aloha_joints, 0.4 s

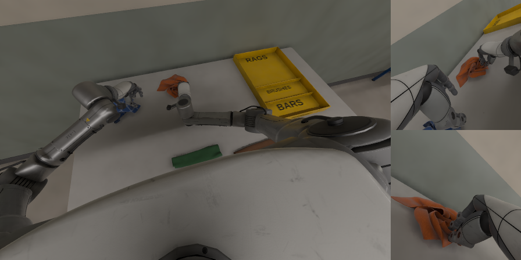R joints 32 26 -66 85 -35 -73 102, 689 -123 828, 56 -13 -82, 79 -23 57, 0, tips 17 41 135, 27 52 135, 6 52 136, -11 43 69. L joints 31 45 -46 121 31 -60 35, 604 121 936, 12 -13 -98, -81 56 -17, 27, tips 14 -21 134, 16 -81 136, 7 -47 80, -11 -44 71. Torso joints 784. Base. Camera 114 -19 1461, 41 -14 -90, -31 -95 0
[0.546, 0.789, -0.811, 2.112, 0.550, -1.042, 0.610, 0.26, 0.014, -0.021, 0.134, 0.016, -0.081, 0.136, 0.007, -0.047, 0.080, -0.011, -0.044, 0.071, 0.554, 0.452, -1.158, 1.479, -0.610, -1.270, 1.775, 0.00, 0.017, 0.041, 0.135, 0.027, 0.052, 0.135, 0.006, 0.052, 0.136, -0.011, 0.043, 0.069, 0.784, 0.000, 0.000, 0.000]

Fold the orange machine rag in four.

[0.546, 0.789, -0.811, 2.112, 0.549, -1.042, 0.610, 0.26, 0.014, -0.020, 0.134, 0.016, -0.081, 0.136, 0.007, -0.047, 0.080, -0.011, -0.043, 0.071, 0.555, 0.462, -1.152, 1.506, -0.601, -1.274, 1.754, 0.00, 0.020, 0.063, 0.128, 0.022, 0.043, 0.131, 0.005, 0.043, 0.130, -0.011, 0.043, 0.064, 0.784, 0.000, 0.000, 0.000]
